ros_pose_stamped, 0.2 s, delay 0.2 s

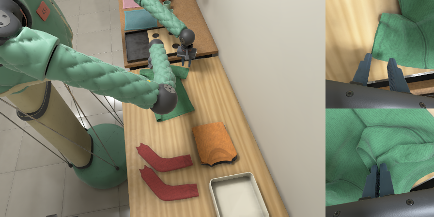R 549 170 40, 0 0 -100, -92 40 0, 4. L 727 186 60, 0 0 -100, -91 42 0, 30. Base. Camera 486 -799 1073, 3 56 -83, 99 -16 -6
right_pose: {position: {x: 0.5489, y: 0.1699, z: 0.0401}, orientation: {x: -0.550, y: 0.835, z: -0.001, w: 0.000}}
right_gripper: {position: 0.0036}
left_pose: {position: {x: 0.7268, y: 0.1859, z: 0.0602}, orientation: {x: -0.538, y: 0.843, z: -0.001, w: 0.001}}
left_gripper: {position: 0.0296}
base: {forward: 0.0000, left: 0.0000, turn_left: 0.000}

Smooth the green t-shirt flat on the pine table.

right_pose: {position: {x: 0.5531, y: 0.1789, z: 0.0289}, orientation: {x: -0.585, y: 0.811, z: -0.001, w: 0.002}}
right_gripper: {position: 0.0056}
left_pose: {position: {x: 0.7270, y: 0.1858, z: 0.0604}, orientation: {x: -0.538, y: 0.843, z: 0.000, w: 0.001}}
base: {forward: 0.0002, left: 0.0000, turn_left: 0.000}
